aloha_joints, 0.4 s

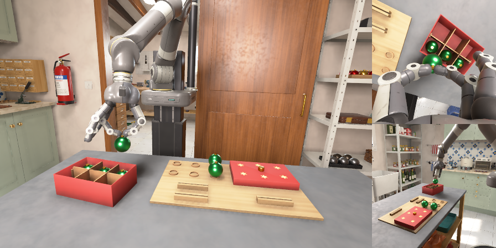R joints -41 38 -46 107 33 46 22, 639 55 169, 21 3 -98, 43 -90 7, 3, tips 0 -17 158, 30 94 176, 0 9 160, -30 102 174. Torso joints 855. Camera 1202 390 370, -95 -20 -24, -21 98 3
[-0.720, 0.668, -0.804, 1.870, 0.576, 0.810, 0.391, 0.02, 0.000, -0.017, 0.158, 0.030, 0.094, 0.176, 0.000, 0.009, 0.160, -0.030, 0.102, 0.174, 0.855]

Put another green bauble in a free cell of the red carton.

[-0.385, 0.755, -0.655, 1.649, 0.540, 0.929, -0.053, 0.00, 0.000, -0.012, 0.155, 0.030, 0.094, 0.176, 0.000, 0.002, 0.156, -0.030, 0.108, 0.170, 0.855]
